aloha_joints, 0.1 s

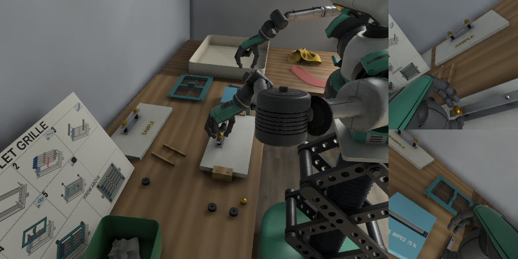R joints 72 104 -64 136 71 -56 41, 411 -342 154, 0 -1 -100, 100 0 0, 34, tips 14 23 124, 24 71 126, 7 72 126, -10 40 66, -21 39 60. L joints 106 41 -109 128 49 -84 107, 445 88 78, 0 -1 -100, -97 -24 0, 25, tips 15 -26 124, 24 -67 125, 6 -66 126, -10 -40 66, -21 -39 59. Torso joints 223. Camera 334 862 638, 21 -79 -57, -97 -25 0
[1.842, 0.722, -1.904, 2.230, 0.852, -1.463, 1.870, 0.26, 0.015, -0.026, 0.124, 0.024, -0.067, 0.125, 0.006, -0.066, 0.126, -0.010, -0.040, 0.066, -0.021, -0.039, 0.059, 1.260, 1.822, -1.115, 2.381, 1.236, -0.980, 0.722, 0.35, 0.014, 0.023, 0.124, 0.024, 0.071, 0.126, 0.007, 0.072, 0.126, -0.010, 0.040, 0.066, -0.021, 0.039, 0.060, 0.223]

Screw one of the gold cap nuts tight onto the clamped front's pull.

[1.785, 0.552, -1.832, 2.087, 1.011, -1.758, 2.252, 0.18, 0.015, -0.030, 0.124, 0.024, -0.063, 0.125, 0.006, -0.060, 0.126, -0.010, -0.040, 0.066, -0.022, -0.039, 0.059, 1.260, 1.822, -1.116, 2.381, 1.236, -0.979, 0.723, 0.35, 0.015, 0.022, 0.124, 0.024, 0.071, 0.126, 0.007, 0.072, 0.126, -0.010, 0.040, 0.066, -0.021, 0.039, 0.060, 0.224]
